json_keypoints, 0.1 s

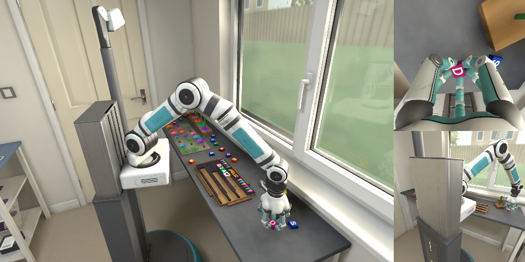R 574 -289 55, 3 0 -100, 74 -67 2, 27, tips 0 -21 146, 19 -4 145, 13 15 144, -13 20 147, -23 -7 147. Base. Camera 243 -909 776, 7 90 -42, 99 -10 -6
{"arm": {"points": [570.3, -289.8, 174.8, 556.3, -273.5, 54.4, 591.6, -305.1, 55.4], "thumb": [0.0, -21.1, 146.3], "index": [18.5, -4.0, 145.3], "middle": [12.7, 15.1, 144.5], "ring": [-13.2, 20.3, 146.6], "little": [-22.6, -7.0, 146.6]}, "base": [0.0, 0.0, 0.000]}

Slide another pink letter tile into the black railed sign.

{"arm": {"points": [536.1, -236.0, 175.9, 532.2, -222.4, 55.7, 553.9, -246.2, 56.6], "thumb": [0.0, -14.1, 142.9], "index": [11.7, -5.1, 142.1], "middle": [8.7, 14.0, 143.0], "ring": [-7.4, 10.4, 141.5], "little": [-11.1, -3.9, 140.7]}, "base": [-0.1, 0.2, 0.000]}
